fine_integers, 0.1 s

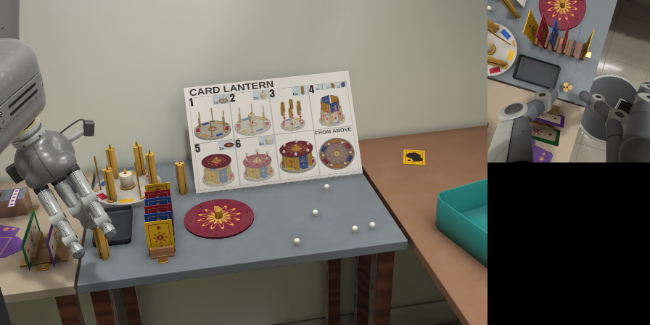R 405 1 112, 16 -32 -93, -89 -45 0, 39, tips 0 -32 176, 30 123 158, 0 30 178, -30 125 157. Camera -506 -407 688, 88 11 -46, 9 -99 -6
40536,135,11197,24827,-15255,4618,3940,0,-3240,17590,3034,12324,15838,0,3030,17806,-3034,12463,15710

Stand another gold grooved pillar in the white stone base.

40592,103,11140,24864,-15218,4615,3785,0,-3047,17587,3034,12517,15670,0,2832,17803,-3034,12465,15731
